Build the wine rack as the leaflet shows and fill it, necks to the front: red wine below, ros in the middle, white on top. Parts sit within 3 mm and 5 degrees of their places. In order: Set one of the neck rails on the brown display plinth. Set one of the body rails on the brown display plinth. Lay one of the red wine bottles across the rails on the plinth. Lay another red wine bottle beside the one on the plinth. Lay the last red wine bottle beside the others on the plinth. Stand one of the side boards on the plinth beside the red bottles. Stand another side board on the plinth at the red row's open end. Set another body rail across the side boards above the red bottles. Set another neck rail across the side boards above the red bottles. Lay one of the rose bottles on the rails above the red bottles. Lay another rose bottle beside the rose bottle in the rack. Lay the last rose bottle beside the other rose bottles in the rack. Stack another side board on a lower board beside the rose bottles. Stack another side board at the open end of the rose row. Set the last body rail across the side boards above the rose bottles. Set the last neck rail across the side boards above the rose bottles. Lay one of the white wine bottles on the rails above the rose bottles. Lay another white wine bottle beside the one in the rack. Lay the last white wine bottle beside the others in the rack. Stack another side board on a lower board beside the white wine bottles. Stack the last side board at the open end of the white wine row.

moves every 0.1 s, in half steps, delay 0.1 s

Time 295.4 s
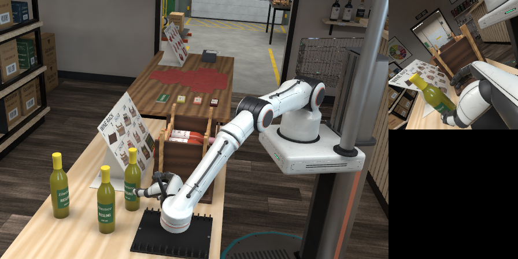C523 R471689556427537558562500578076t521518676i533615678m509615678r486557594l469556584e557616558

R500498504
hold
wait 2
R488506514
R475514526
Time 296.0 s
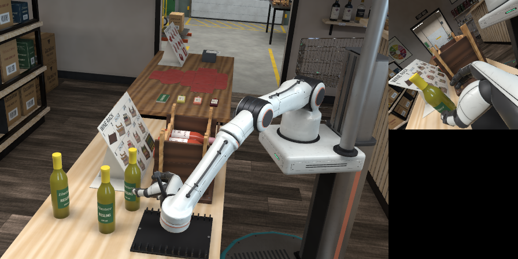C523 R471689556427537558562500578076t521518676i533615678m509615678r486557594l469556584e557616558

R470516532
R472514528
R473514526
R473514526t500505500i500497500m500497500
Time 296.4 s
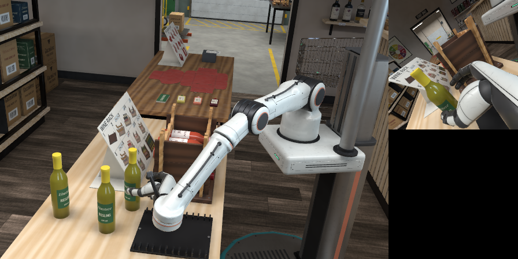C523 R465692561428537558562500578076t521518676i533615678m509615678r486557594l469556584e554620561

R475512523i500498500m500498499
R479508518t501514499i500494500m500494499r500500497l501500498
R489504512t500504500i500496500m500496500r501500500l501500501
Rt500503500i500495500m500496500r500500501
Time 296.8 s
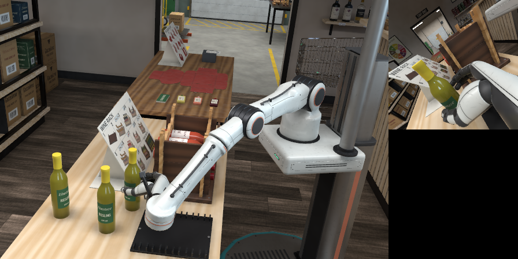C523 R459695566428537558562500578067t521524676i533612678m509612677r486557593l469556584e551625564

Rt499496500i500495500m500496500r500500501
Ri500495500m500495500
Rt500498500i500495500
Ri500495500m500496500
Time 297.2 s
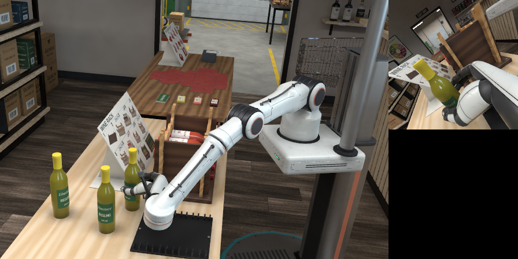C523 R458695567427537558562500578060t521525676i533605678m509606678r486557594l470556585e551625564

Ri501500500m500495500
Rt500504500i500498500m500499500
Rt501518498i499492499m499493498r500500497l500500497
Rt502533493i498484496m499486495r500500496l500500496
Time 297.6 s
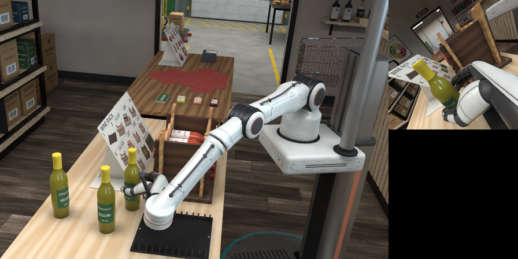C523 R458695567428537558562500578058t521525676i534604678m509603678r486557594l470556585e551625564

Rt503539489i498479495m499481493r500500496l501500496
R502496501r500500496l501501496
R502480501t504539488i498477494m499479493r500500496
R501460503r500501496l501501497
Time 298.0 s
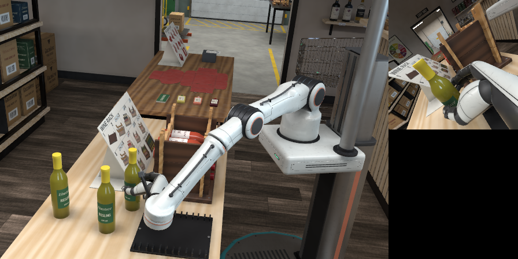C523 R458695567427537558562500578051t521530676i534602678m509603677r486557589l470556580e551625564

R489438508498494490500r500501496l500501497
R477430513499488477500i498478495r500501496l500501497
R465430520500482466500
R462440525502476458500t506540488m500479494r499501497l500501497
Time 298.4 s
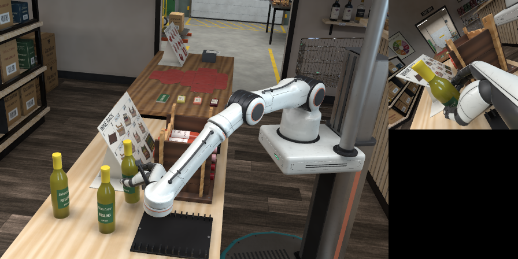C523 R455685567428544554558495582051t519530676i533601678m508602677r486558584l470558576e550610565

R463448528501472455500
R466452527499472454500m500480494r499502498l500501498
R472456528499472454500
R477460526500470457500
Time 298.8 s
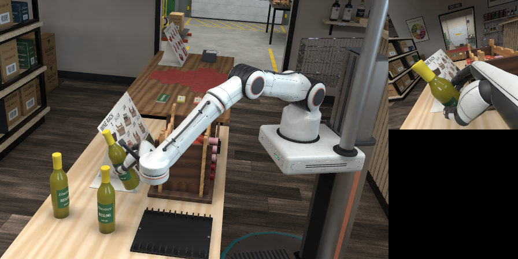C523 R447676572437567540535478591051t520529676i534600678m509602678r486559581l469559573e549591572

R483460527499468459500t506541488r500502498l500500499
R488458528501466460500
R490454528501464460500
R491454529501464460500
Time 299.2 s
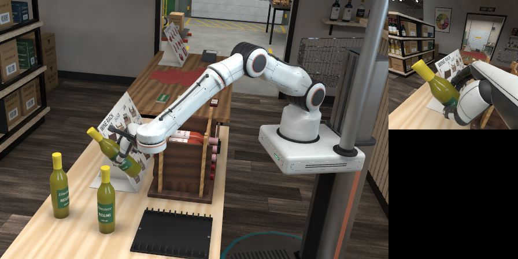C523 R443669577455585526503472596051t521529676i534600678m509601678r486561579l469559572e551575580

R493450530502464461500
R498450530503462463500
R501450532503460463500
R505450534504460466500
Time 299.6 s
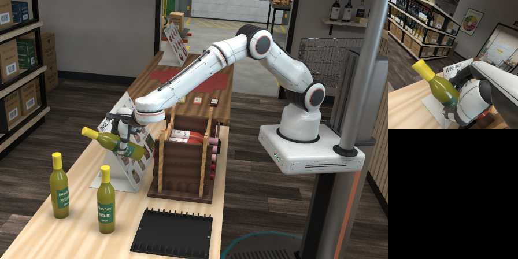C523 R443661583477596518467475591051t521529676i534601678m509601678r486561579l469559572e554563590

R507452535504460466500
R511454535504458466500
R517458536503458468500
R521460538502456470500
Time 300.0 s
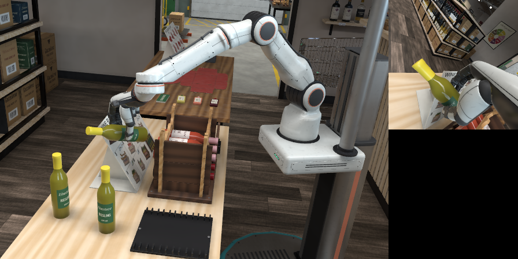C523 R445652590498598518435486574051t522529676i534601678m509601678r486561579l469559572e559554599

R524462537503456472500
R526466536502454474500
R531468536502454474500
R533470535503454477500
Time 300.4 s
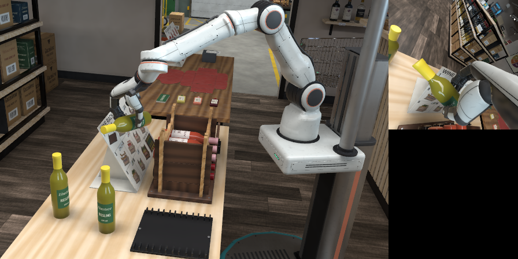C523 R451645598514596523411502546051t522529676i534601678m509601678r486561579l469559572e565546607

R534472534501454480500
R536474535501454480500
R539478534502454483500
R540482532504456484500
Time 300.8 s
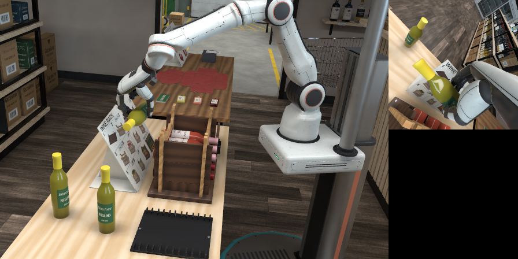C523 R458640606520593532402517512051t523529676i534601678m509601678r486561579l469559572e573540613

R542484533503456486500
R544486532503456486500
R547488531503456486500
R547492531504458488500
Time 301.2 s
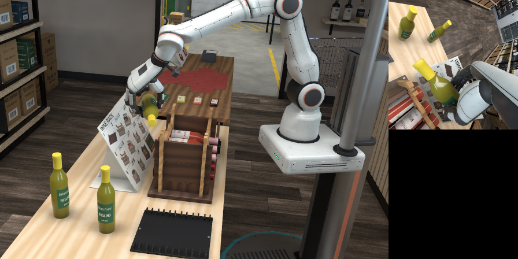C523 R467637614517589541406527479051t523529676i534601678m509601678r486561579l469559572e582535619

R546496533504458488500
R548498534504460488500
R548500534506460489500
R550502535506460489500
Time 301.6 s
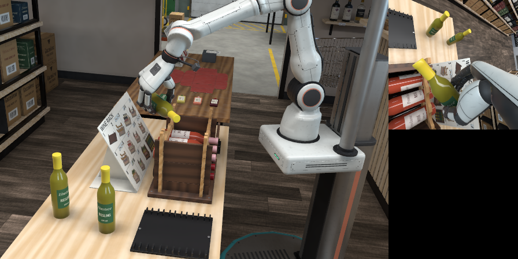C523 R476637622509587549421536451051t523529676i534601678m509601678r486561579l469559572e591532622

R547502536505460491500
R545504535506460492500
R545506535506462492500t502541487
R545506535505462494500
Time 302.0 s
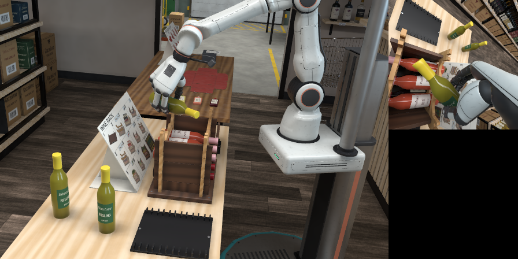C523 R486638630496584554442543431051t523529676i534601678m509601678r486561579l469559572e599530625

R543508534505460494500
R544510532505460494500
R541514530505462496500
R538516527504464497500
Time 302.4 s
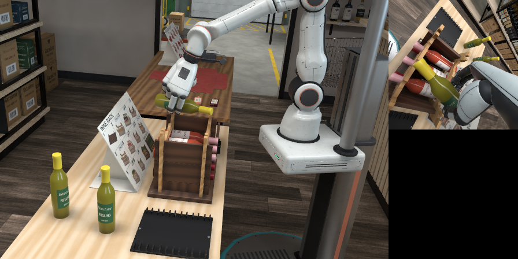C523 R494641637482582555467547418051t522530676i534601678m509601678r486561579l469559572e606529626

R532524521503468499500
R526528516503474499500
R517534511503484499500
R507530504
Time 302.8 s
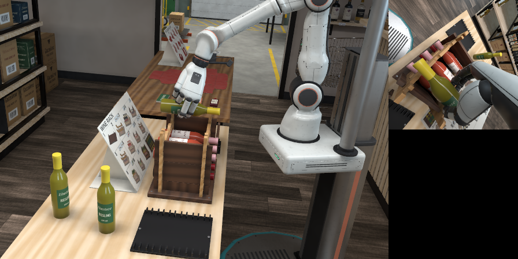C523 R500647642469580550488549414051t522530676i534601678m509602678r486561579l469559572e610528626

R503516499
hold
R503496499
hold
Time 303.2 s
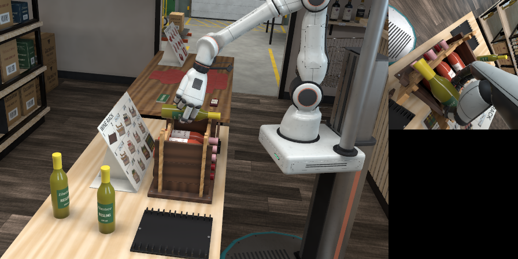C523 R501652642468580550491550414051t522530676i534601678m509602678r486561579l469559572e608529626

hold
R504506502501498503500
R504516502501496503500t501540488i497478494
R504520502501496503500
R502518501
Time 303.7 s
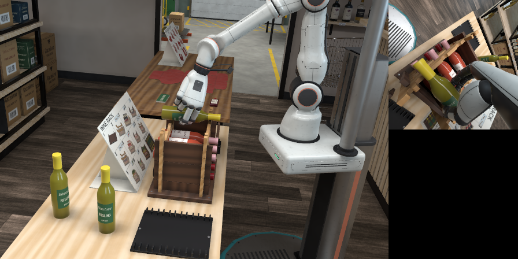C523 R501654642466580550491550414051t522530676i534601678m509602678r486561579l469559572e607529627

R503516499
R503512499
R503504499
hold
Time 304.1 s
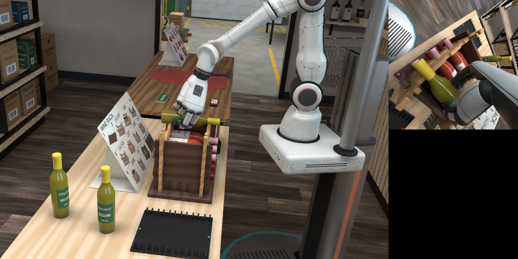C523 R501658643465579550492550414051t521530676i534601678m509602678r486561579l469559572e605529627

R503496499
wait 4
R501496498
hold
hold
R502498501t501531492i498483496m499485495
Rt500511498i499494499m500495499
Rt500499500i500501500m500501500
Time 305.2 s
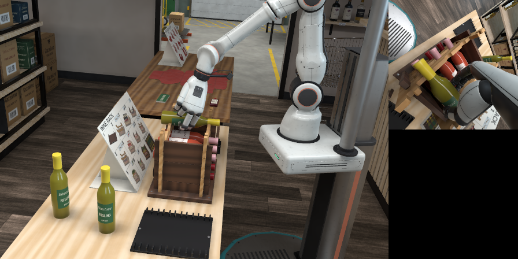C523 R501659642465579550491550414051t521529676i533601678m509602678r486561579l469559572e604529627

Rt500499500i500501500m500501500
Rt500498500i500501500m500501500
Rt500498500i500501500m500502500
Rt500495500i500505500m500505500r500499502l500499502
Rt500494500i500508499m500508499
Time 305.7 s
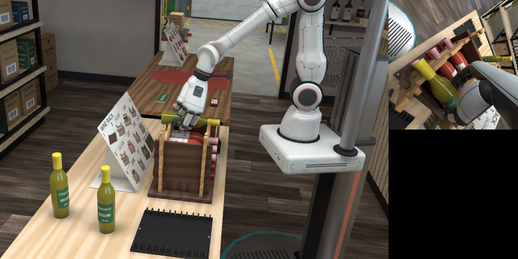C523 R501659642465579550492550414057t522526676i534605679m509605679r486561579l468559572e604529627

Rt500496500i500506499m500505499r500497509l501497507
Rt500499500i500502500m500501500r500498506l501499504
R501498498t500501500i500499500m500499500r500497506l501498508
R500484491r500498505l501499506
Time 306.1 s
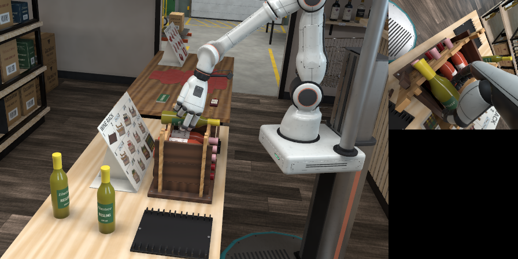C523 R501659642465579550492550414068t522522676i534611678m509611678r486558587l469557578e604529627

R500468482t500497500i500502500m500503500l501499506
R499458477t500495500i500505500m500505500r500500503
R498454474501498498500r500501502
R498452470505488496500r500501502
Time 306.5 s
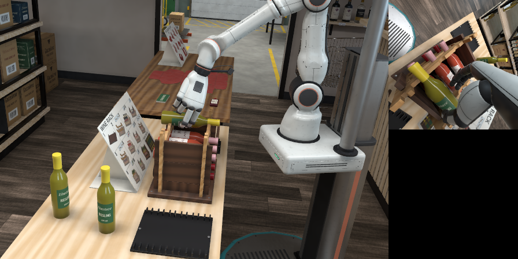C523 R501652638465579550492550414074t521519676i534614678m509614678r486556592l470555585e608528626

R498452465509474491500
R498458465513462489500
R496466469516454486500
R495474470519452485500
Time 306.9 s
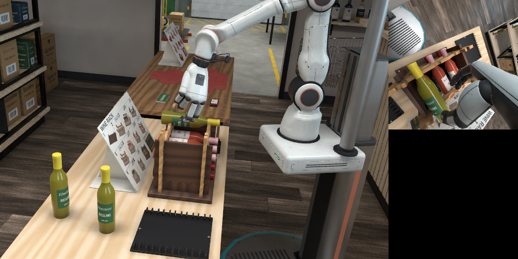C523 R500642630459578547515557419076t521518676i534615678m509615678r486557593l470555585e611528625

R494478472521452486500
R495480470521452486500
R496482469522454489500
R496486464523454490500
